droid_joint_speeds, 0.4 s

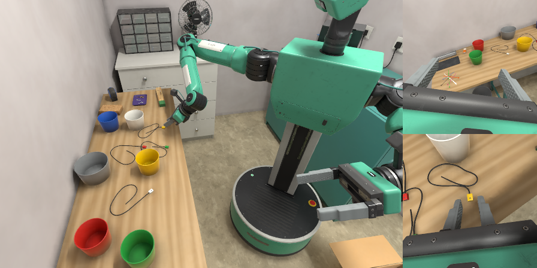R joints 87 97 -111 139 -148 96 120, 351 -558 43, 21 -68 -71, -95 -31 1, 28. L joints 52 29 -23 112 -109 66 -27, 641 90 323, 53 -80 -27, -83 -42 -38, 110. Torso joints 588. Camera 974 47 693, -64 -42 -65, -55 83 0

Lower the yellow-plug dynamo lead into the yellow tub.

[-0.08, 0.00, -0.05, -0.16, -0.09, -0.19, 0.00, 0.74, 0.00, 0.00, 0.00, 0.00, 0.00, 0.00, 0.00, 0.00, 0.000]
